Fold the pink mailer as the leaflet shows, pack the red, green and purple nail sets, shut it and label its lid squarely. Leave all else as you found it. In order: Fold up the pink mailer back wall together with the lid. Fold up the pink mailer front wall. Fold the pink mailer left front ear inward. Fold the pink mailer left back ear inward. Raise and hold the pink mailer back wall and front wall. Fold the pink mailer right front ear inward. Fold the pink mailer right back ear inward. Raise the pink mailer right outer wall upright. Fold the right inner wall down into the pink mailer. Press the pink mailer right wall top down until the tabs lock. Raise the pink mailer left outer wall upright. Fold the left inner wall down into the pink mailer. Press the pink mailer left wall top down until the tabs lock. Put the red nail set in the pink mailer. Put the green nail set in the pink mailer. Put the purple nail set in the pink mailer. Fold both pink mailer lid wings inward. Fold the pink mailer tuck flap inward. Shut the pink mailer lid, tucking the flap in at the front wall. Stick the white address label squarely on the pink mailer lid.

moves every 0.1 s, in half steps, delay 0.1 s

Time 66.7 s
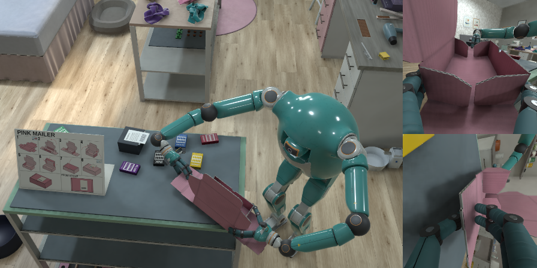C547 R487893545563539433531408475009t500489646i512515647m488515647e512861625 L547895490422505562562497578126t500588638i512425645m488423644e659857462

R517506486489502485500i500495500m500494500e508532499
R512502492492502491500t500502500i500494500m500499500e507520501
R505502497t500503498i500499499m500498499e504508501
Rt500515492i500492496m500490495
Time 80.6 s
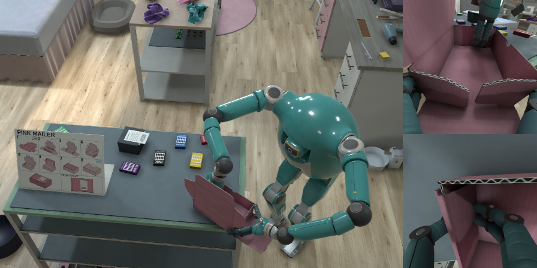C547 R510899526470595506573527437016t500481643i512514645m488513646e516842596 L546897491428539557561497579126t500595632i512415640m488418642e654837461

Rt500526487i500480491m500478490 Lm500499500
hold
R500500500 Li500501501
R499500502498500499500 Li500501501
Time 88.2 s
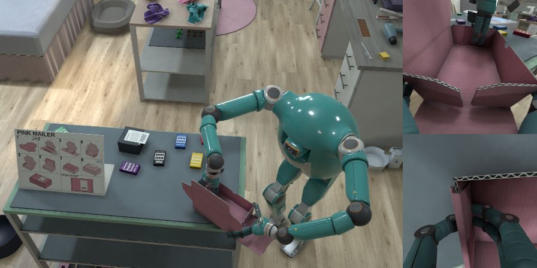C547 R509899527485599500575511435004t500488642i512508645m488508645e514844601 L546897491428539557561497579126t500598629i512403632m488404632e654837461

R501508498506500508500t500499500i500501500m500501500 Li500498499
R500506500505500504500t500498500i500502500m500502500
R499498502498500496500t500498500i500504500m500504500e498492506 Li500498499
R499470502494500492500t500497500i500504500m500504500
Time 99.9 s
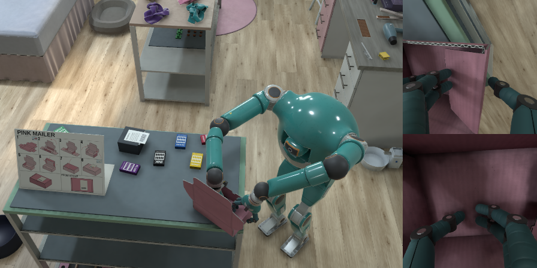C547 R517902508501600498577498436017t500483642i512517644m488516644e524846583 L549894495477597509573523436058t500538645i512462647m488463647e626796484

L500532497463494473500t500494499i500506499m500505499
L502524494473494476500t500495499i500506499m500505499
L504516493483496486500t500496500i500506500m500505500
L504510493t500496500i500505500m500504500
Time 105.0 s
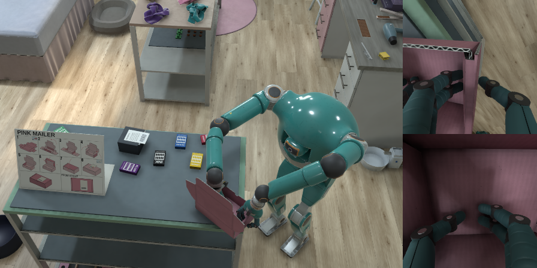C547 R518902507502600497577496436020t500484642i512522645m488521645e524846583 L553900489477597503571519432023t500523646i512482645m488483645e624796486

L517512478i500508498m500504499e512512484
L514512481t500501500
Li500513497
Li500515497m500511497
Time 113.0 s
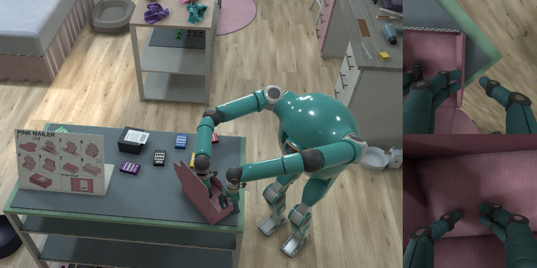C547 R504901525500600498559499420029t500477645i512523647m488523647e515846599 L533884496494600497560501420028t500524645i512480645m488479646e607803498

L500528494i500496503m500498501
Lm500497502
Li500494504m500496502
Rt500491502
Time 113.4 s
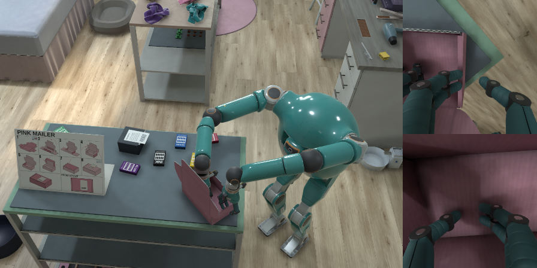C547 R504901525500600498560499420030t500476646i512523647m488523647e515846599 L533885496494600498560502420027t500524646i512480644m488479646e607804498

Li500493505m500495502
Li500493505
Li500492505m500495502
hold
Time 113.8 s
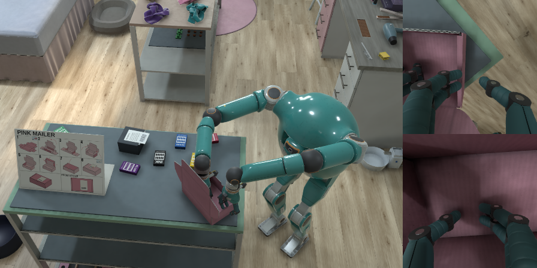C547 R504901525500600498560499420030t500476645i512523647m488523647e515846599 L533884496494600498560502420028t500524646i512479645m488478646e607804498

L500534497i500491505
L500540497m500495501
L500542497i500490505m500497501
Lm500501499
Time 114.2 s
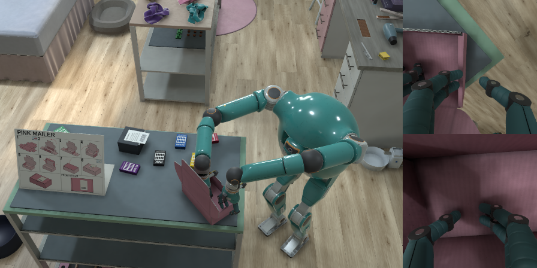C547 R504901525500600498560498420030t500476645i512523647m488523647e515846599 L533885496494600499560503420029t500524646i512481645m488474648e607804498

Li500487506m500503499
Li500486507
Li500485507
Li500484507
R495518503 L502536494i500483507
R495502503 L504514493i500481507
R493484505500498497500 L504490493i500481507
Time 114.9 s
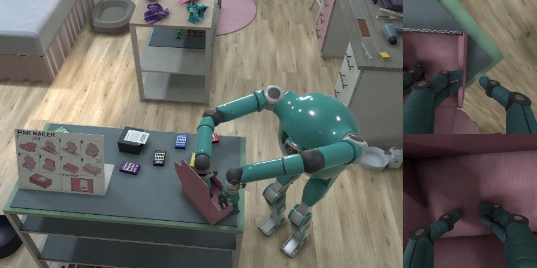C547 R504901525500600498560498420030t500476645i512523647m488523647e515846599 L533885496494600499560503420029t500524646i512480645m488477647e607804498

R493460502 L501466496i500483505
R497448500t500503500 L500446500i500495501
R502464501t500507499 L502456501i500509497
Rt500507498 Li500513496
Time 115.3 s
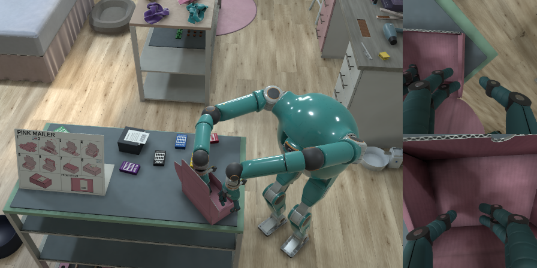C547 R503893526501600498560498420036t500470647i512523647m488523647e514843600 L533876495495600497560500420036t500524646i512465651m488477647e608801499

Li500510496
L498504499
Li500502499
hold
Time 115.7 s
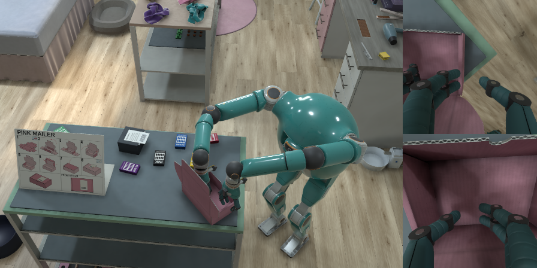C547 R503892526501600498560498420030t500476646i512523647m488523647e514842600 L533876495496600497560500420030t500524646i512476647m488477647e609800499

L502504501
R502506501 L503504500
L503502500
hold
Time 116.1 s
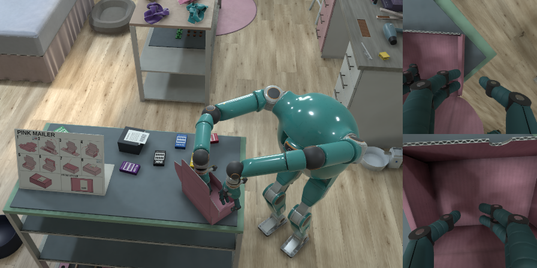C547 R503893526501600498560498420030t500476646i512523647m488523647e514842600 L533876495496600497560500420030t500524646i512477647m488477647e609799499

hold
hold
R498464499t500492500i500508500m500508500e501474498 L509470460499498526500t500508500i500492500m500492500
R502428501t500484500i500517500m500516500 L517438419499496550500t500517500i500484500m500484500
R522418517500500503500t500477500i500524500m500523500 L525420402497494561500t500524500i500476500m500476500e632452419
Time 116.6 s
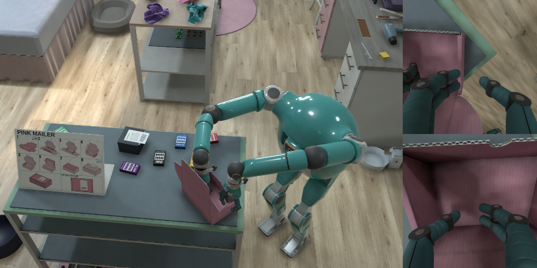C547 R503890526502600498560497420033t500474646i512524647m488524647e514840600 L534874492489599496560503420033t500525646i512475647m488475647e613797496

R542442537499498504500t500477500i500524500m500523500 L522428402497494558500t500523500i500477500m500477500
R550466552498498506500i500516499 L511428403497496558500
R559488563496498505500m500509499 L502434401497496556500
R565496562496496505500 L496438398496496553500
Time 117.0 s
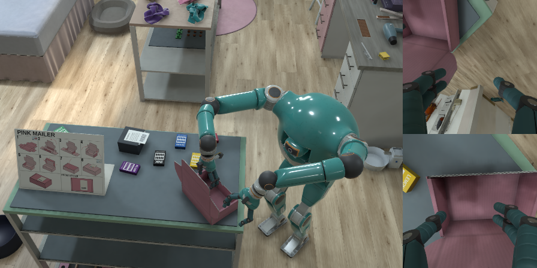C547 R510876533498600497561498421084t500449646i512550647m488549647e512834608 L537856471447585493556529422084t500551646i512450647m488450647e641790481

R568498562496496507500 L490440396498494551500
R568498562498498506500 L483444395498496548500
R567498564498498506500e495490551 L476446394497496546500
R565498562498496506500e497484546 L473448394499496544500
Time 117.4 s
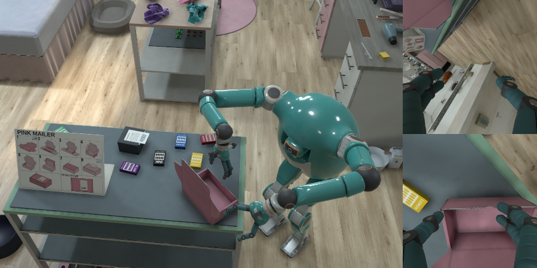C547 R525875546493599493563499422089t500446646i512553646m488553647e510834621 L534842449420559490544547423089t500554646i512448647m488448647e653798471

R565496562496496505500 L472448393497496546500
R567496564496496505500 L473448391496494544500
R562498560498498506500 L473452400496496541500
R538500536 L483474440499498526500
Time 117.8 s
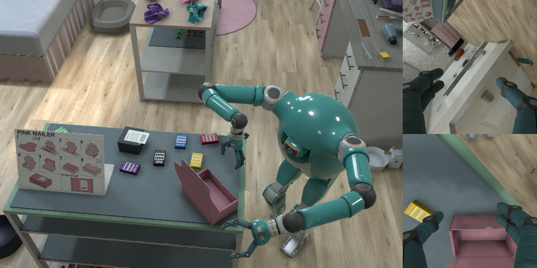C547 R539874560488599489565499424090t500446646i512553646m488553647e509830630 L527830425405529486529558424089t500554646i512448647m488448647e651816464

R512500511 L494496479
hold
hold
L499502502
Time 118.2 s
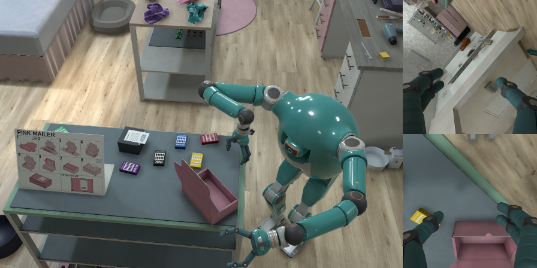C547 R544874564487598488565500424090t500446646i512553646m488553647e510829631 L525826417403518485523560424089t500554646i512448647m488448647e646824464

hold
hold
R498498499
hold
hold
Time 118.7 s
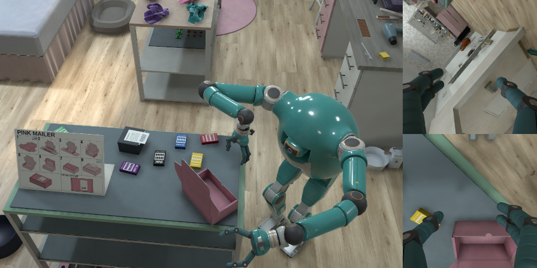C547 R544874564487598489565500424090t500446646i512553646m488553647e510829631 L525826417403518485523560424089t500554646i512448647m488448647e646824464

hold
L504472471494486516500
L510438440488468532500
L534402410483450549500
L558374394480438562500
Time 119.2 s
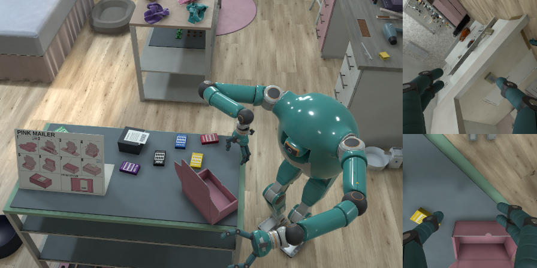C547 R544874564487598489565500424090t500446646i512553646m488553647e510829631 L526819411404506474525560424089t500554646i512448647m488448647e647824463

L580376403479436564500
L589398429481444555500
L574452482490466526500
L551508536501490493500
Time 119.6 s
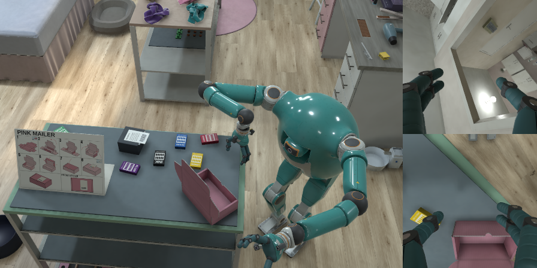C547 R544874564487598489565500424090t500446646i512553646m488553647e510829631 L542793390431462438531561427089t500554646i512448647m488448647e647824463

Re500502500 L538540565510504474500e593456497
L535556581513508464500e600448507
L539564592516510458500e596446515
L540570597517512456500e586452520
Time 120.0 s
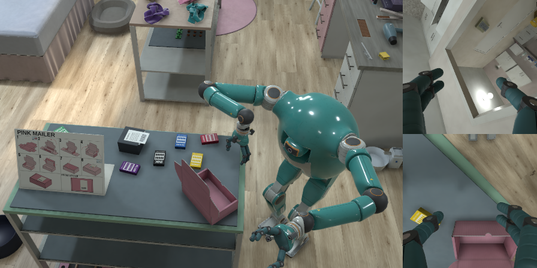C547 R544874564487598489565500424090t500446646i512553646m488553647e510829631 L552799402428475435542559431089t500554646i512448647m488448647e666816463

L542570598517514456500e575458523
L541566599517514456500
L539568598517512456500
L538566597515512455500
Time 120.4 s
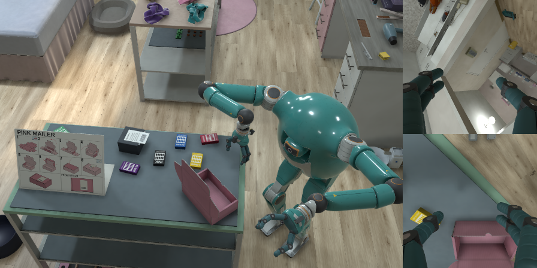C547 R544874564487598489565500424090t500446646i512553646m488553647e510830631 L561815423420508441554552434089t500554646i512448647m488448647e683807467

L538566597515512455500
L539566595517512456500
L539566595517512456500
L537566594518512455500
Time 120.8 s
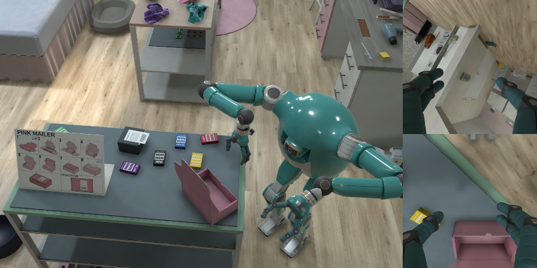C547 R544874564487598489565500424090t500446646i512553646m488553647e510830631 L571831444423540450564540434089t500554646i512448647m488448647e691804471

L536566595518512455500
L536566595517512456500
L536566595517512456500
L536568595517510456500e461486496
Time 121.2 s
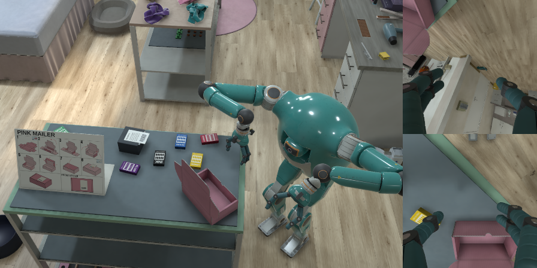C547 R544874564487598489565500424090t500446646i512553646m488553647e510830631 L580846465438569463569526432089t500554646i512448647m488448647e690802471

L536568595515510455500e450486493
L537570594515512455500e442482497
L537570594517512456500e435478502
L536570595517510456500e425476504
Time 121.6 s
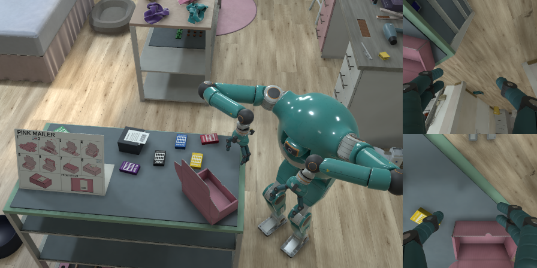C547 R544874564487598489565500424090t500446646i512553646m488553647e510830631 L589861486462589477569511429089t500554646i512448647m488448647e680799471

L534564588517510459500
L522538554511506475500
L508514518
hold
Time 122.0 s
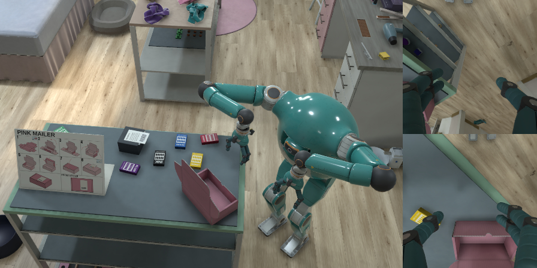C547 R544874564487598489565500424090t500446646i512553646m488553647e509830631 L597874504486598488566500425089t500554646i512448647m488448647e665795472

hold
hold
hold
L497498500
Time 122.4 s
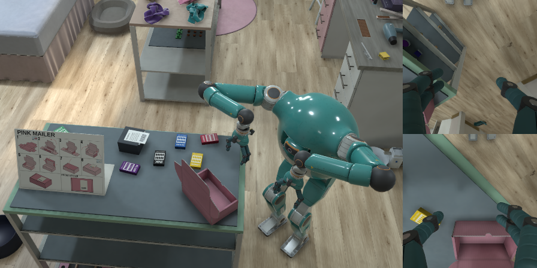C547 R544874564487598489565500424090t500446646i512553646m488553647e509830631 L597874504487598489566500425089t500554646i512448647m488448647e665795471

hold
L498498499
L498500499
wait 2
B499499495
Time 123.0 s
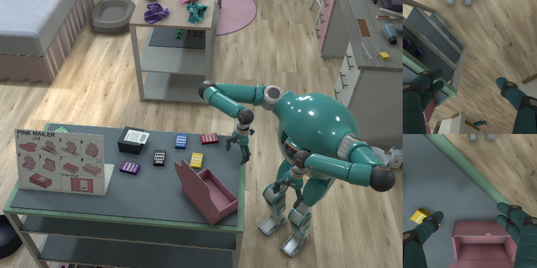C547 R544874564487598489565500424090t500446646i512553646m488553647e509830631 L596874504486598489566500425089t500554646i512448647m488448647e665795471

B498497481
B497494463
B497492453
B497492455
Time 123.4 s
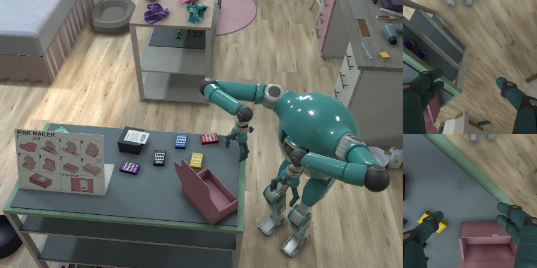C547 R542874571486598490561500421090t500446646i512553646m488553647e511830640 L591874508486598490562501421089t500554646i512448647m488448647e658795472

B497495468
R502500497500498500500 B499498486
hold
hold
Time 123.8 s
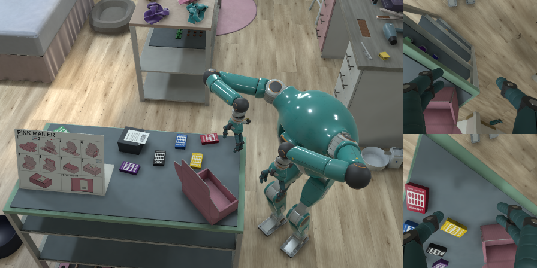C547 R539874584485598490553500415090t500446646i512553646m488553647e515830655 L582874517485598491553500416089t500554646i512448647m488448647e644795474

hold
R501500503
hold
hold
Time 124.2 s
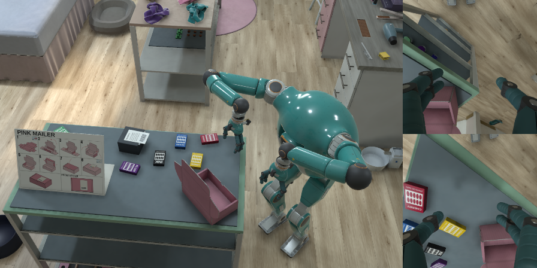C547 R539874583485598491554500416090t500446646i512553646m488553647e515830655 L582874516485598491554500416089t500554646i512448647m488448647e645795473

hold
R479510525501474498500t500496500i500504500m500504500
R458520551503448499500t500489500i500511500m500511500
R450524563503438499500
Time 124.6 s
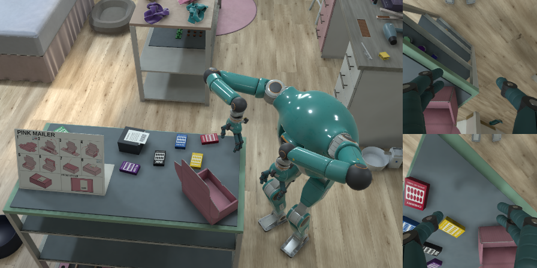C547 R536875587487599490564500423093t500444646i512555647m488555647e516830659 L582874516485598491554501416089t500554646i512448647m488448647e645795473

R449524562501436498500
R448524559501436498500
R448522559503436499500
R451522559503436499500
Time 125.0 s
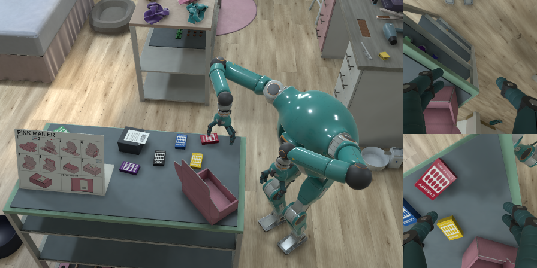C547 R525881600494599486592500461111t500436646i512563647m488564647e525830681 L582874516485598491554501416089t500554646i512448647m488448647e645795473

R451524559503436499500
R450524560503436499500
R453522555502440501500
R470514533502462501500
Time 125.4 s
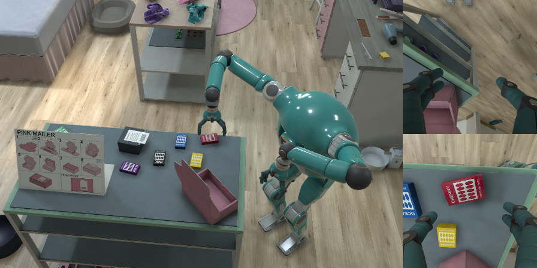C547 R514886613501599487600500507111t500435646i512563647m488564647e533825692 L582874516485598491554501416089t500554646i512448647m488448647e645795473

R491504511
R499500502
hold
R500506500t500506500i500496500m500496500
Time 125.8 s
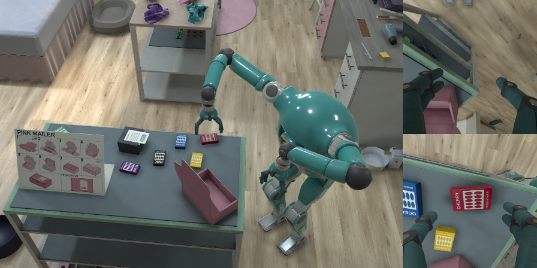C547 R512887616502599488598500518111t500435646i512563647m488564647e535824694 L582874516485598491554500416089t500554646i512448647m488448647e645795473

R504532500i500495500m500495500
R507556500i500495500m500495500
R507554500i500495500m500495500
R504542500t500501500i500495500m500495500
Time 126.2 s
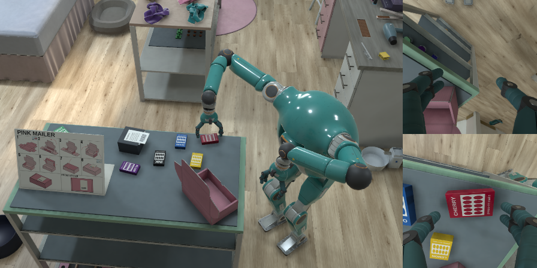C547 R513895617502599488598500518101t500441646i512559646m488559647e535826694 L582874516485598491554500416089t500554646i512448647m488448647e645795473

R502532501t500501500i500495500m500495500
R500526500t500502500i500494500m500495500
R500516500t500503500i500494500m500495500
Rt500504500i500494500m500495500
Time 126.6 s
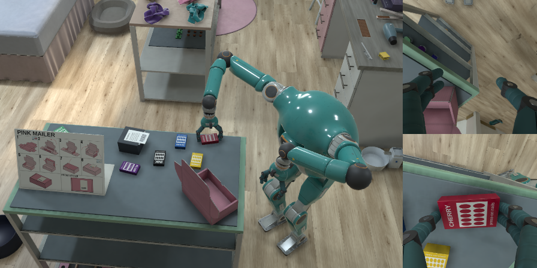C547 R513901617502599488598500518093t500442646i512552646m488553647e534829694 L582874516485598491554500416089t500554646i512448647m488448647e645795473

Rt500504500i500494500m500495500
Rt500504499i500494500m500495500
Rt500499500i500499500m500499500
Rt500503500i500497500m500497500
Rt500508501i500494501m500495501
Rt500511501i500492501m500493501
hold
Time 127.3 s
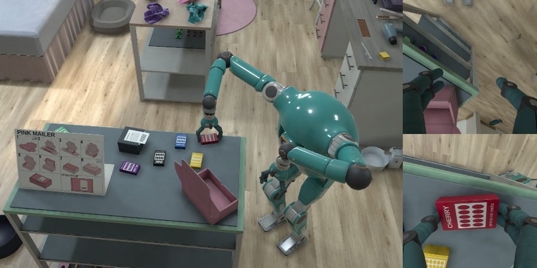C547 R513901617502599488598500518087t500446646i512550646m488550647e534829693 L582874516485598491554500416089t500554646i512448647m488448647e645795473

Rt500510500i500490500m500490500
R499492497e502490501
R498450492
R497408482500506500500i500491500m500491500
R497408448500518500500
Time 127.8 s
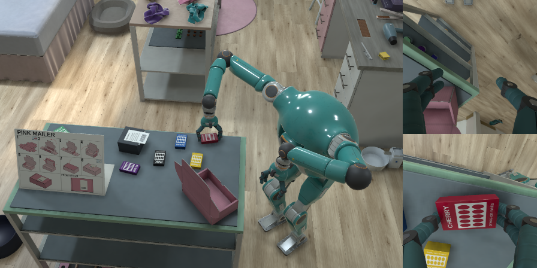C547 R513897616502599488598500518086t500446645i512549646m488549647e534827693 L582874516485598491554500416089t500554646i512448647m488448647e645796473

R496434412500528500500
R493452391500534500500
R492460386500536500500e437526386
R494464383500538500500
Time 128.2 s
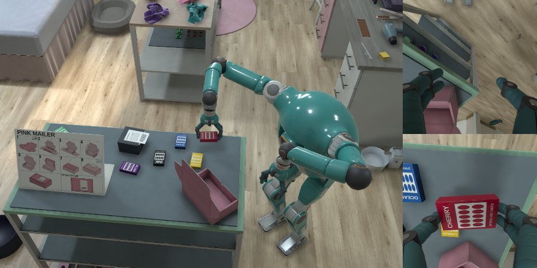C547 R512881599500599488600500499086t500446645i512549646m488549647e524832680 L582874516485598491554500416089t500554646i512448647m488448647e645796473

R494468383500538500500
R492478381500538500500
R491480380500538500500
R494486380500538500500
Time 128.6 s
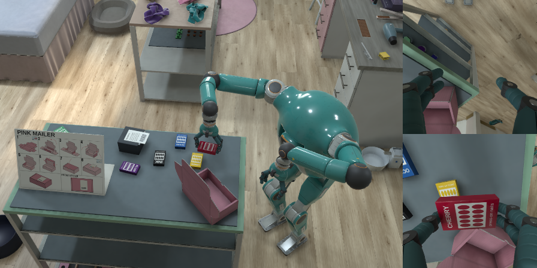C547 R510874574497599489596500471086t500446645i512549646m488549647e514835653 L582874516485598491554500416089t500554646i512448647m488448647e645795474

R495492378499540502500
R494500380499540502500
R492506379499538502500
R492510379499538502500
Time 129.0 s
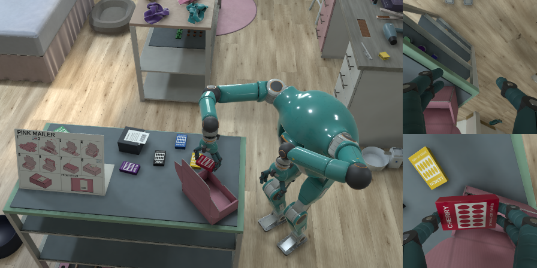C547 R509872547494599490583500444086t500446645i512549646m488549647e515834625 L582874516485598491554500416089t500554646i512448647m488448647e645795474

R491514380499538502500
R486534392499532502500
R482550413497524501500
R486538451497514501500
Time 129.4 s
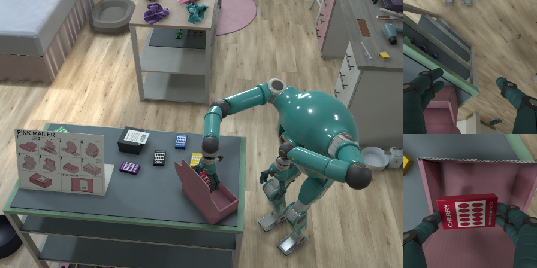C547 R507876522491599493565501424086t500446645i512549646m488549647e526833598 L582874516485598491554500416089t500554646i512448647m488448647e645795474

hold
R496502500
hold
hold
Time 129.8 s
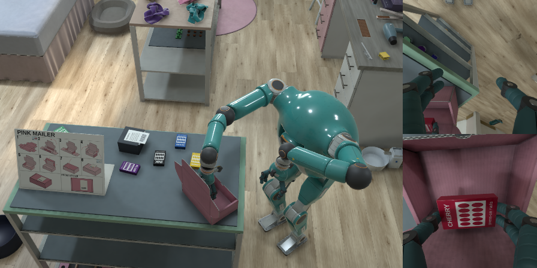C547 R505881516490599493560500420086t500446645i512549646m488549647e530834591 L582874516485598491554500416089t500554646i512448647m488448647e645795474

R496536500
R494568498e495530504
R496580500
R498568499
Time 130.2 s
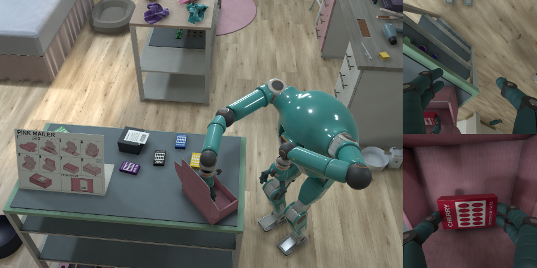C547 R504889516491599493560500420086t500446645i512549646m488549647e530838591 L582874516485598491554500416089t500554646i512448647m488448647e645795473

R501550498
R500530500
R500512500
hold
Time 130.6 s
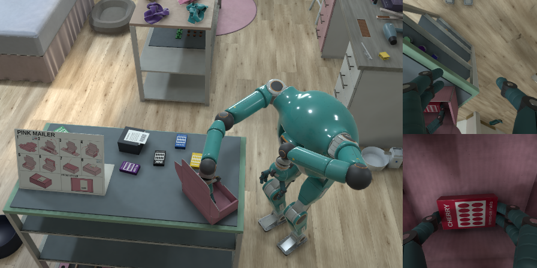C547 R504900515490599493560500420086t500446645i512549646m488549647e530844592 L582874516485598491554500416089t500554646i512448647m488448647e645795473

hold
Rt500506500i500496500m500496500
R500500500t500501500i500500501m500501500
R500498500t500499500i500502500m500502500
R500496500t500497500i500503500m500503500
Rt500496500i500503500m500503500
R500488500t500493500i500508500m500507500
